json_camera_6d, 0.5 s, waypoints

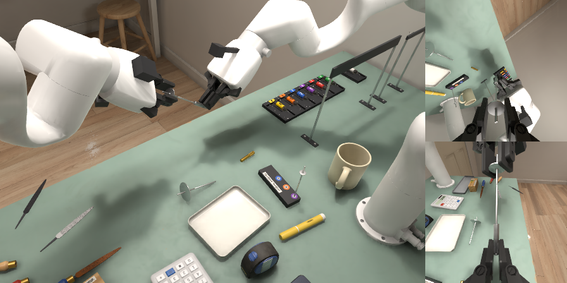R -6 -106 803, -63 78 -1, -68 -54 50, 8. L -101 -102 682, 54 11 84, -19 -95 25, 25. Camera 668, 4 -71 -71
{"right": {"position": [-0.006, -0.106, 0.803], "rotation": [-0.386, -0.319, -0.866, -0.678, -0.539, 0.500], "gripper": 0.008}, "left": {"position": [-0.101, -0.102, 0.682], "rotation": [-0.822, 0.292, 0.489, -0.189, -0.950, 0.249], "gripper": 0.025}}

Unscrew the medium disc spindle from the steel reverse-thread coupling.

{"right": {"position": [-0.006, -0.106, 0.803], "rotation": [-0.386, -0.318, -0.866, -0.678, -0.539, 0.500], "gripper": 0.001}, "left": {"position": [-0.100, -0.101, 0.682], "rotation": [-0.511, -0.745, 0.429, 0.667, -0.659, -0.349], "gripper": 0.000}}
